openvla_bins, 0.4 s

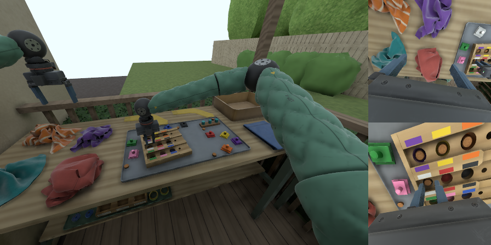R -188 107 682, -1 85 53, 93 -19 32, 26. L -551 -97 544, 0 85 53, 99 -8 14, 110. Camera 1315, 0 -85 -53

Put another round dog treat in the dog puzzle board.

157 101 161 128 156 146 78 128 128 128 128 128 128 255
